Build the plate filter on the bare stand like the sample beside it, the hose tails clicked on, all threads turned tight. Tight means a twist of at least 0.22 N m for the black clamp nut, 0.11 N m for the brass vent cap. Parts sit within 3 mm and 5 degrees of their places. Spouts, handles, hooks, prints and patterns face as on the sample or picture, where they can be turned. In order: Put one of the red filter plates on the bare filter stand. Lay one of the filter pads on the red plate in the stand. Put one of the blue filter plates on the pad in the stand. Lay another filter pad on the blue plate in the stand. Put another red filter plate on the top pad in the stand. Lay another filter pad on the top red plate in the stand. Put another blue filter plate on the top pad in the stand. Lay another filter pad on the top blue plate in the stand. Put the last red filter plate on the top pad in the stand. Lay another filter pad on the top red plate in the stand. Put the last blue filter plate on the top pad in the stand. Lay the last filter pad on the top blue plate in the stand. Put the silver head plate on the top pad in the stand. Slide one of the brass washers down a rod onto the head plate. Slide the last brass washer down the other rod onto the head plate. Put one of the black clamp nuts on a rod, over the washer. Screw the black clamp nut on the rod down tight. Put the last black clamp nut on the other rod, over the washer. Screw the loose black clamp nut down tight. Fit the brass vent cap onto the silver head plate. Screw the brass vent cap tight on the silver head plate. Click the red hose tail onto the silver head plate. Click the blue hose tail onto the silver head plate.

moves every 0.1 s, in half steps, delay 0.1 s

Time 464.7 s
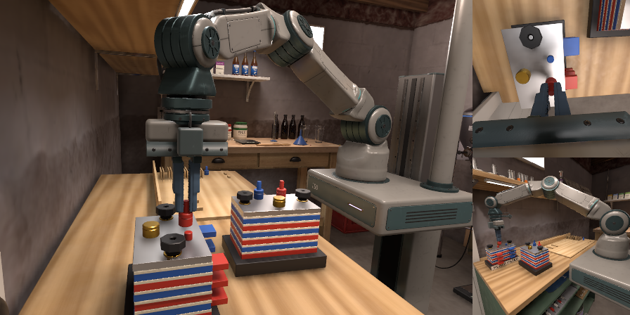C510 R484538354500600500596500529008e528462428

R504500491
R504502491
R504502491
R504502493
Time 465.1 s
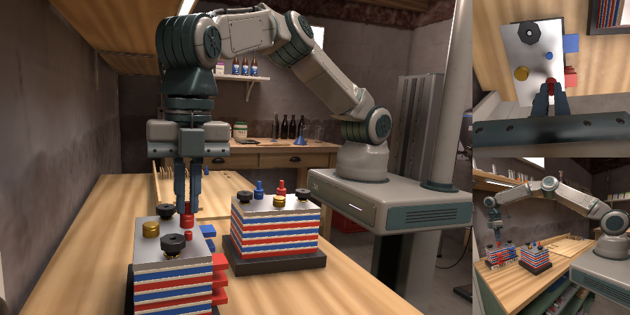C510 R485539353500600501596500529008e529462427

R504502493
hold
R500502498
R500504500
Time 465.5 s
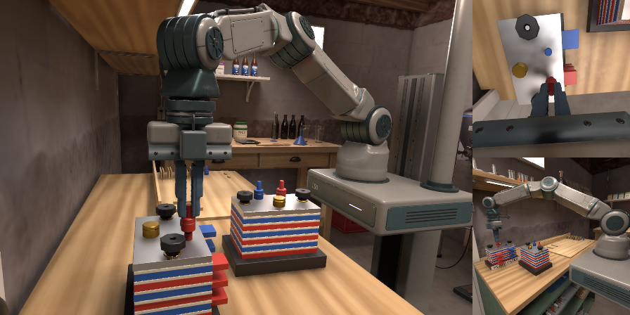C510 R486539352500600500596500529008e529463426

R500506500
R500508500
R500508500
R500510502
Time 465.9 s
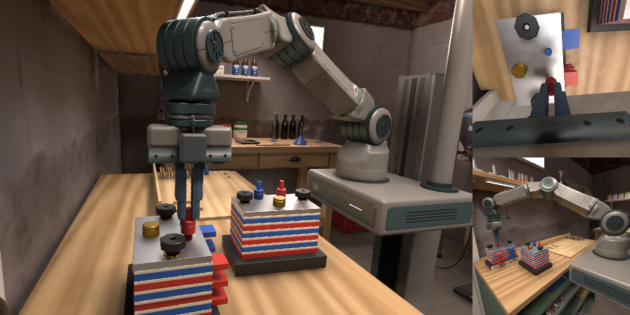C510 R486540351500600500596500529008e529463426

R500512502
R500512500
R500506500
hold
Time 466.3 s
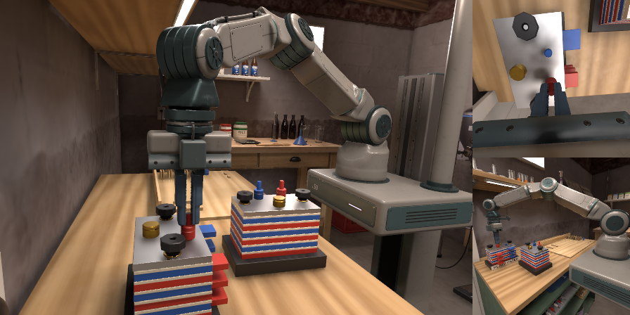C510 R486542352500600500596500529008e528464426

hold
R500508500
R500514500
R500520500
R500526500
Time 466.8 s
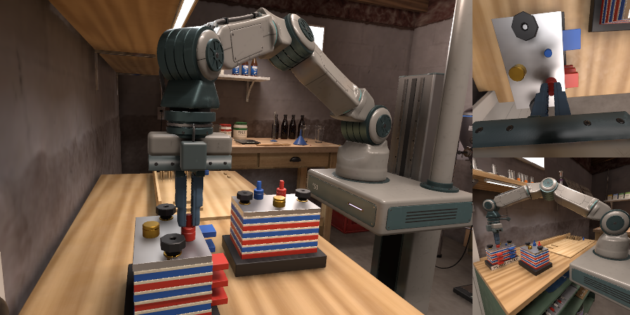C510 R486543351500600500596500529008e528464425

R500528500
R500526500
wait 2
R500518500
R500512500
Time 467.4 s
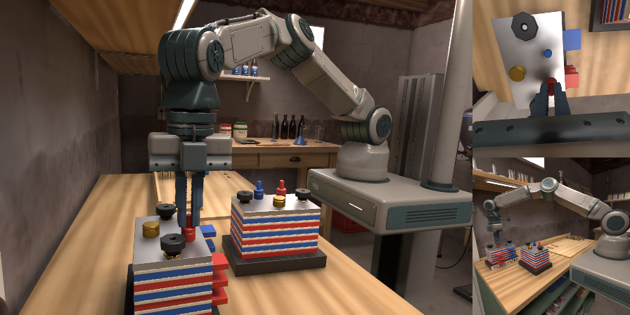C510 R486543352499600500596501529008e528464425

R500504500
R500498500
hold
hold
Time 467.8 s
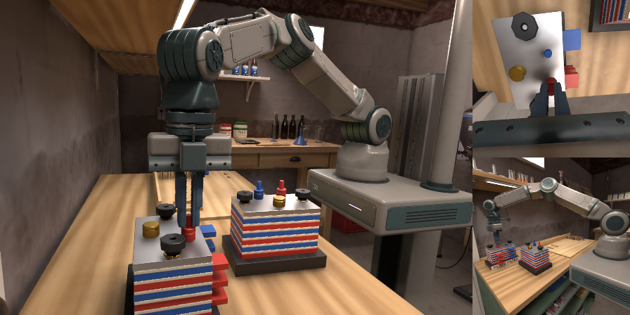C510 R486543352500600500596500529008e528464426

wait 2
R500490500500498500516
R500482500
R500480500
R500484502
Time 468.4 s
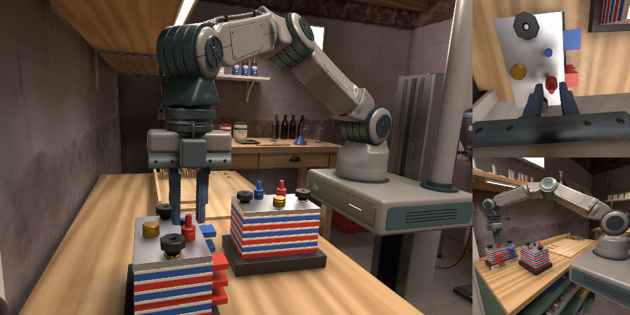C510 R486541351500600500595500530024e529463426

R497484512500502500500e497492514
R495480528e495480528
R489486559500506500500e494466548
R482496586500508500500
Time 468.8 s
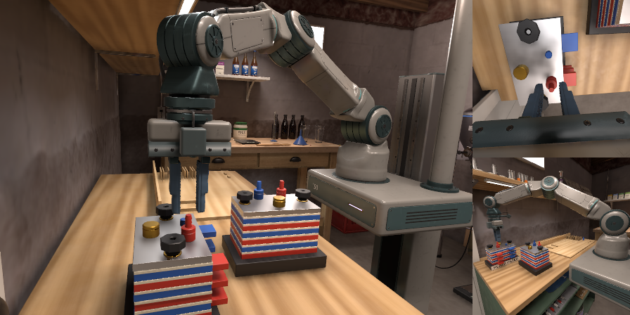C510 R485538354500600500596500529024e529461428

R478506612500512498500
R477508624500516498500
R478510630500518500500e503454585
R480510629500518500500e506460584
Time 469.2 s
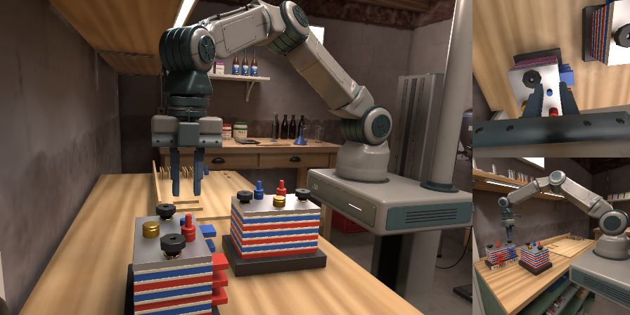C510 R481538375500600500598500521024e528451443

R480512629500520500500e509464579
R480512629500522500500e513468571
R480512629500522500500e514472567
R482512630500524498500e515476564
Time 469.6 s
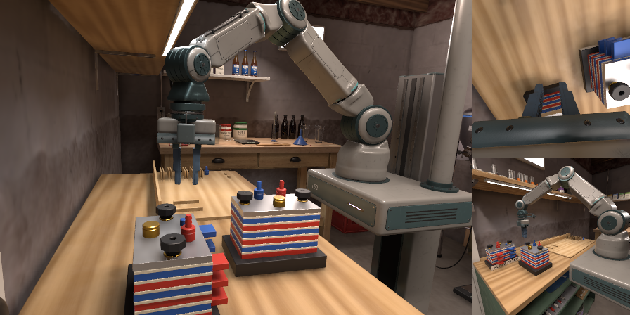C510 R477540401500600500600500507024e530443460

R484514630500524498500e516480562
R486514629502524500500e516484560
R486514629502524500500
R486512630500526500500
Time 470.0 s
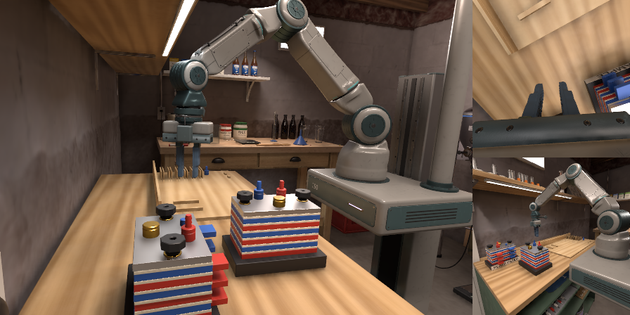C510 R473543428500600500600500490024e534439473

R488512631500528500500
R490512630500528500500e514494553
R490512630502526500500e511500554
R492516632500526500500
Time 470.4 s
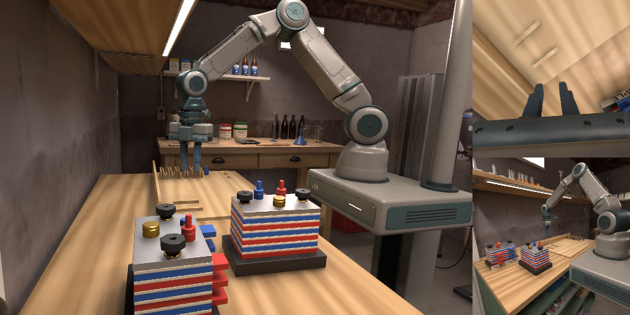C510 R471546454500600500596500471024e537437483

R492516630500528500500
R495514629500528500500
R496512631502528500500e506510551
R498514631502528500500
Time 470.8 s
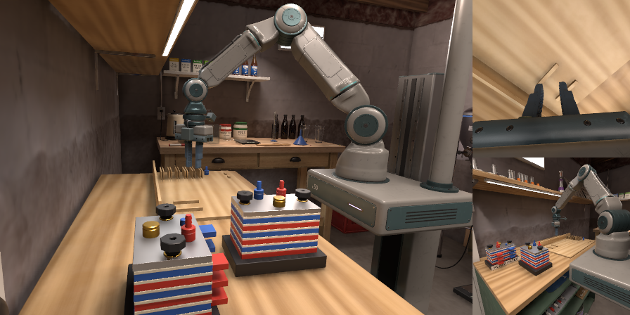C510 R469549481500600500588500453024e539438494

R498514631500528500500
R498516630500528500500
R501516628500528500500e501524554
R505516629502528500500e502526556
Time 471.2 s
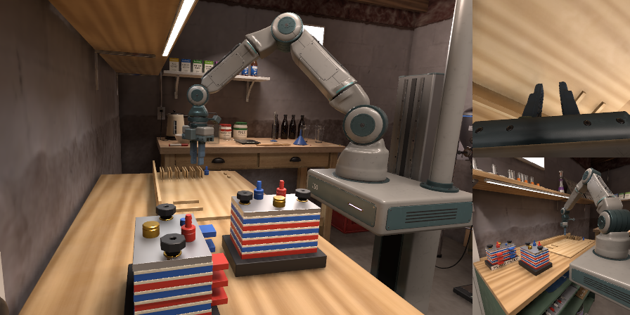C510 R469552508500600500577500436024e539441504

R504516631502528500500
R506516631500526500500
R507518630500526500500
R509518628502526500500
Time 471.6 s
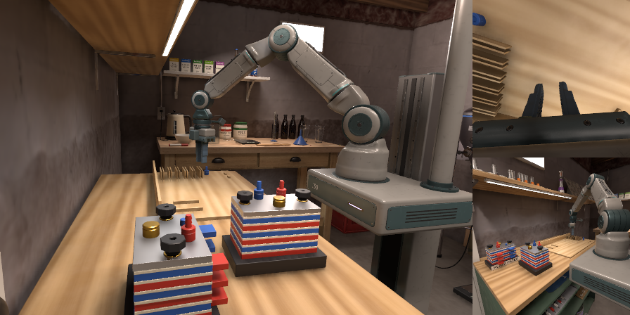C510 R469555534500600500563500423024e540447516

R509520628502526500500e501546554
R512520627500524500500e504552559
R512520616500520500500e503554554
R511518598502518500500
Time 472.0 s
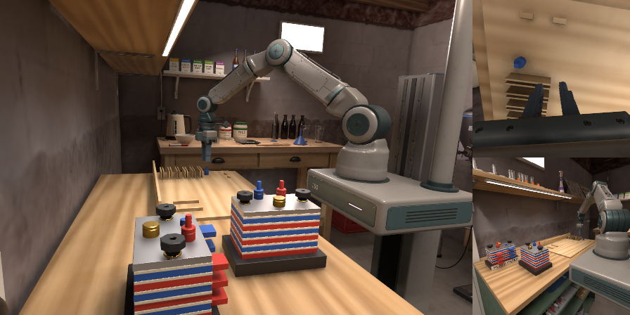C510 R471559561500600500548500412024e539457527

R508516568502512500500
R506512543502508500500
R503508519
hold
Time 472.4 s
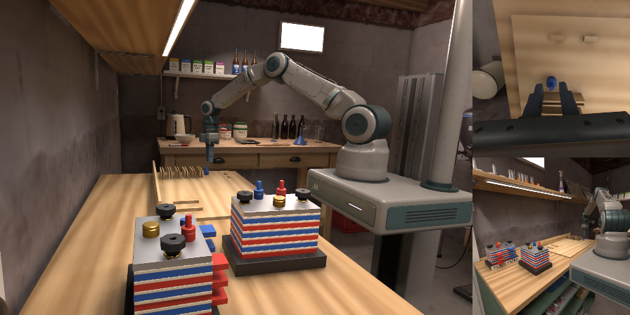C510 R473562576500600500539500408024e539465533

R500500498
hold
R499500498500500500504
R492506492
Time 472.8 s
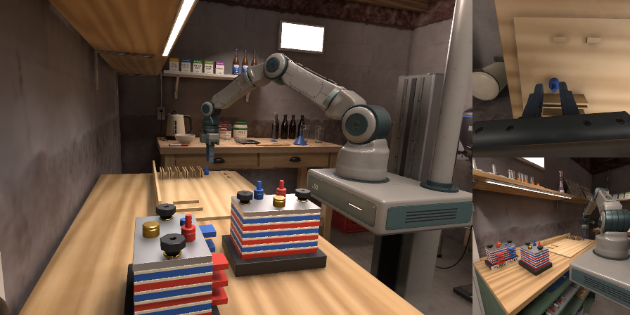C510 R473563577500600501539501408024e539465534

R483516487
R483526487
R488534491
R495532495
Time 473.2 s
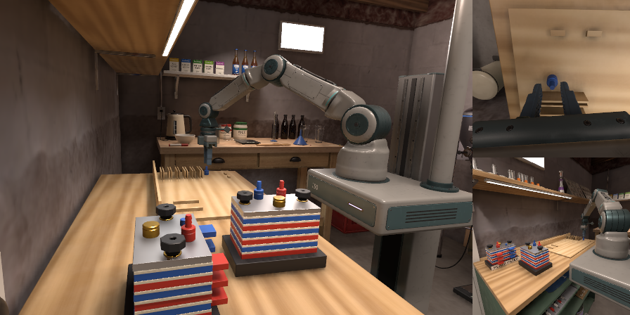C510 R471566575500600501539500408028e537468533

R499528498
hold
R500506500
hold
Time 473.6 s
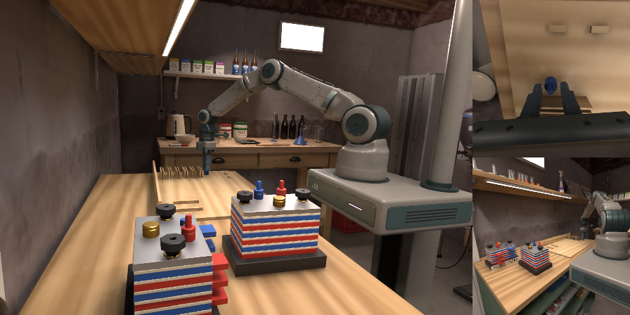C510 R470571574500600501539500408028e535471533

hold
R500498500500500500472
hold
hold
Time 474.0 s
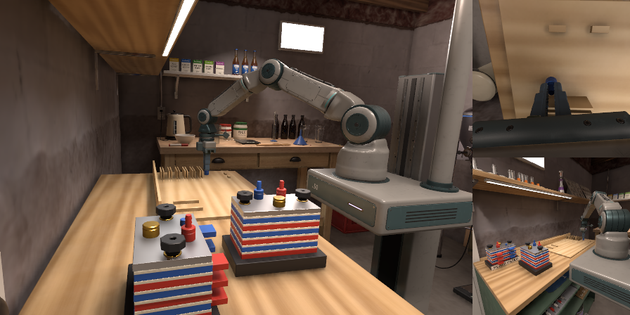C510 R470571574500600501539500408008e535471533

hold
R500496498
R503486497500498500500
R509476482500494500500
R521472458500488500500
R531470427500478500500e531430477
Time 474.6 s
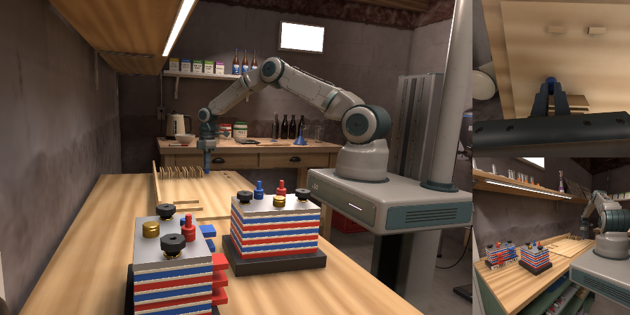C510 R471569573500600501541500409008e536468533

R539468401498470500500
R542468383498464500500
R542470374498460500500
R536472371500460500500e532432448
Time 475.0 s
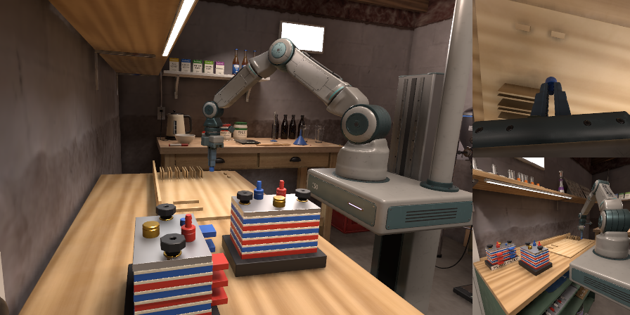C510 R478563555500600501557501418008e543452526

R534474370498460500500e529442450
R531476368499458498500e525450449
R527478367499458498500e520456445
R525480366500458500500e517460447
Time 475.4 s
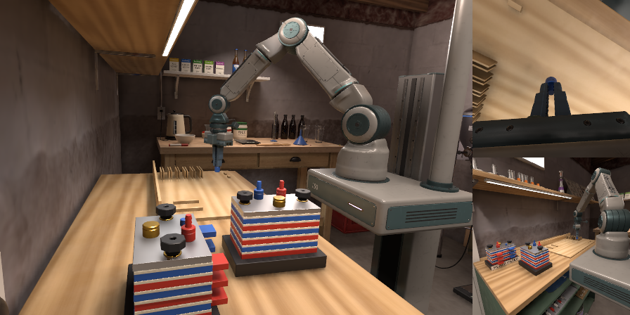C510 R485557528500600500579500438008e549439514

R521480365500458500500e515466448
R519480365498456500500
R517482366498456500500
R515482366498458500500
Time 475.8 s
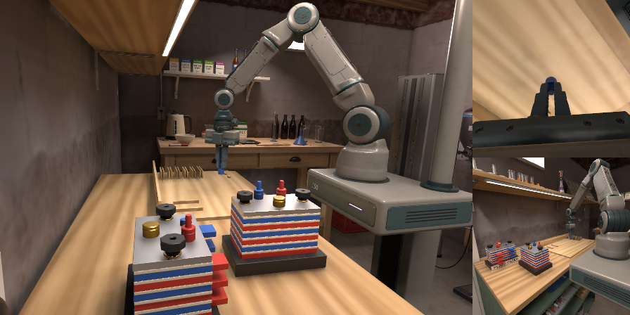C510 R490553501500600501594500465008e552432503

R513482365500458500500
R509484364500458500500e492492457
R507484364500458500500
R505484365498458500500
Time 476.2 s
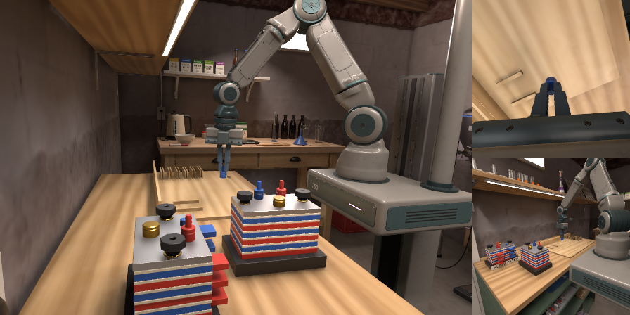C510 R493550473500600501600500495008e552428492

R503482363498458500500
R501482364499460498500e471512460
R497482365500460500500e465518460
R492484366500460500500
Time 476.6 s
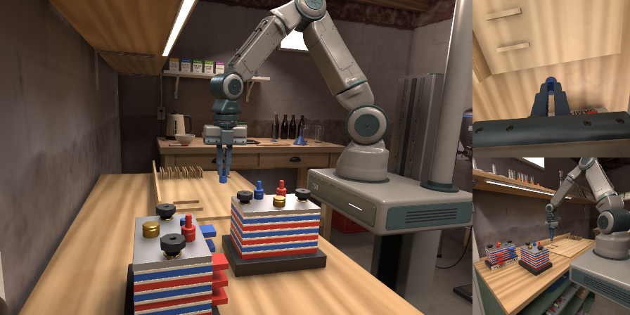C510 R494546445500600500597500525008e548429483

R491484364500460500500
R489482363498460500500
R486482365498462500500e454536445
R484480368500464500500e451544440
